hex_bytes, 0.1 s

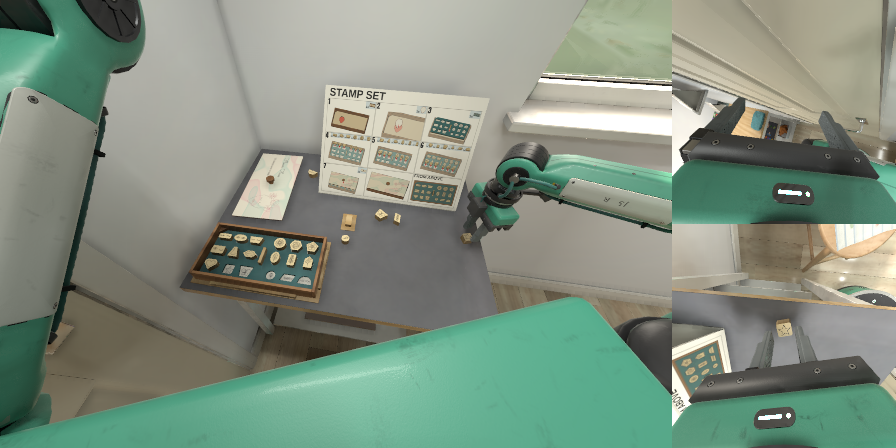R 353 503 367, -1 100 0, 10 0 -99, 32. L -329 -220 41, -66 52 -54, 0 72 69, 110. Base. Head -12 52. Camera 547, 0 79 61, 100 0 0

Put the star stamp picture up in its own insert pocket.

7FC8068347FD80D800B5B800800800800800800000800800800800800
